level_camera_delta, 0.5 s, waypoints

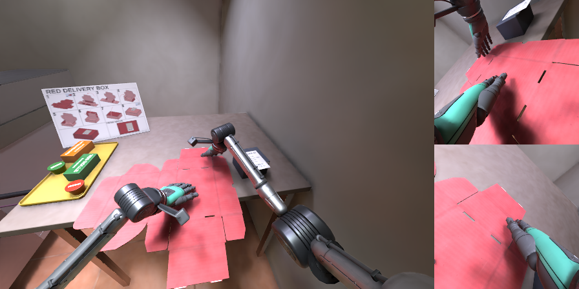R -1 451 468, 5 97 -22, -22 23 95, 29, tips 56 104 74, 27 143 97, 4 152 103, -17 145 98, -40 123 85. L -119 472 274, -1 100 -1, -33 -1 -95, 29, tips 56 -104 74, 27 -143 97, 5 -152 103, -18 -145 97, -40 -123 85. Base. Head -10 26. Camera 1285, 2 57 82, 100 -3 0

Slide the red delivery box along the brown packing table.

R500500500499500500499t500500500i500500500m502500500r500500500l500500500 L500500502500500500497t501501500i500501500m499502502r500500500l500500500 B501500500 E501501
